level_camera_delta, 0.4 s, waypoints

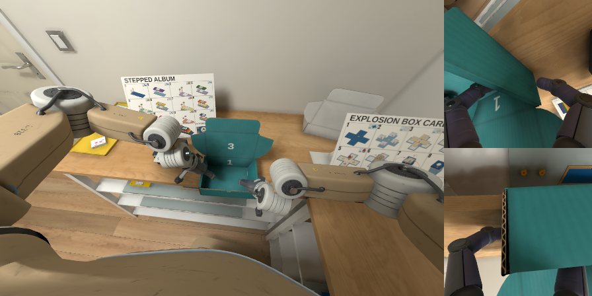R 124 559 282, -3 79 61, -99 -11 10, 21, tips 0 -19 129, 0 18 130. L -69 536 333, 25 89 38, -75 -7 66, 53, tips 0 35 134, 0 -35 134. Base. Head 12 50. Camera 574, 0 77 64, 100 0 0

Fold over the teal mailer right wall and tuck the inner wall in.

R504500499500500500485t500506497i500489494 L524439478493506489499t500500499i500500500 B500500500
